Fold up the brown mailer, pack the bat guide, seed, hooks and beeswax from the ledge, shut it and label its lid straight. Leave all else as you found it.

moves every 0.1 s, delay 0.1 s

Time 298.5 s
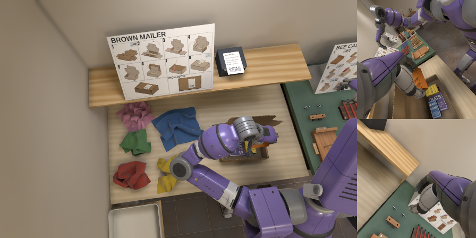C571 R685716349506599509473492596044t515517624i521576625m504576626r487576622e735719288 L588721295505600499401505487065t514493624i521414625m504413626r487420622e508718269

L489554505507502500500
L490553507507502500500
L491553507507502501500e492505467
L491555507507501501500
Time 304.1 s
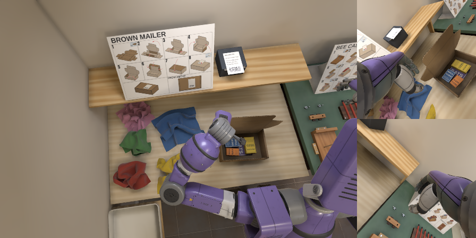C571 R685716349506599509474493596044t515517624i521576625m504576626r487576622e734719288 L548721313497599490472489405034t515477624i521429625m504429625r488429621e499711250

L477490528511485504500
L478489527511485503500
L479490526510486503500
L487494517506491502500
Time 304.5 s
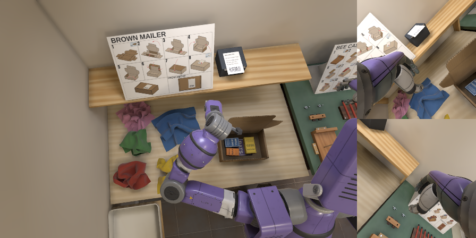C571 R685716349506599509474493596044t515517624i521576625m504576626r487576622e734719288 L538717326493600504494503400034t515477624i521429625m504429625r488429621e500711251

hold
L500500500
hold
L500500500
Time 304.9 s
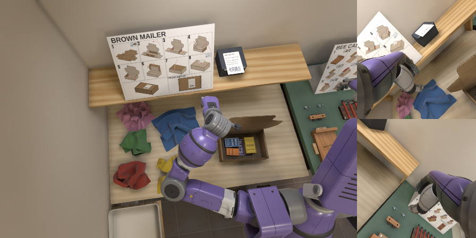C571 R685716349506599509473493596044t515517624i521576625m504576626r487576622e734719288 L536716329492599506499506400034t515477624i521429625m504429625r488429621e500711253

B494503500
B483509500
B470515500
L498499495501500500500 B459521500
